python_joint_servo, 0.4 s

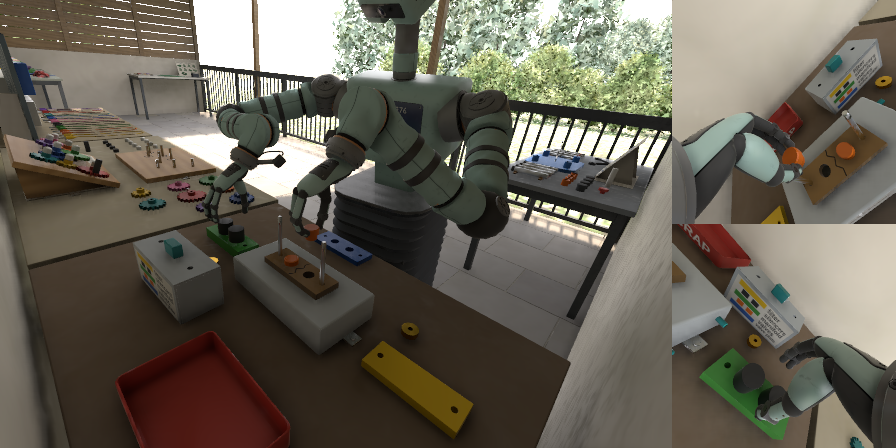R joints 65 56 -54 117 73 -106 112, 536 -172 864, 0 1 -100, 99 -16 0, 63, tips 13 1 105, 20 76 105, 5 77 106. L joints 63 30 -24 103 76 -125 80, 584 108 946, 0 -1 -100, -99 16 0, 20, tips 13 -22 104, 20 -55 106, 6 -55 105. Torso joints 186. Base. Camera 953 400 1185, -75 -49 -44, -58 81 7
right.servo_j([1.131, 0.983, -0.940, 2.039, 1.271, -1.850, 1.951])
right.gripper.move(0.063)
right.move_thumb(0.013, 0.001, 0.105)
right.move_index(0.020, 0.076, 0.105)
right.move_middle(0.005, 0.077, 0.106)
left.servo_j([1.097, 0.519, -0.413, 1.797, 1.326, -2.173, 1.405])
left.gripper.move(0.020)
left.move_thumb(0.013, -0.022, 0.104)
left.move_index(0.020, -0.055, 0.106)
left.move_middle(0.006, -0.055, 0.105)
torso.move(0.186)
base.move(0.000, 0.000, 0.000)

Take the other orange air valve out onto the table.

right.servo_j([1.254, 0.832, -0.984, 1.955, 1.346, -1.981, 2.058])
right.gripper.move(0.042)
right.move_thumb(0.013, 0.016, 0.105)
right.move_index(0.020, 0.065, 0.105)
right.move_middle(0.005, 0.066, 0.105)
left.servo_j([1.147, 0.569, -0.350, 1.721, 1.385, -2.165, 1.321])
left.gripper.move(0.005)
left.move_thumb(0.014, -0.036, 0.100)
left.move_index(0.019, -0.047, 0.104)
left.move_middle(0.005, -0.050, 0.103)
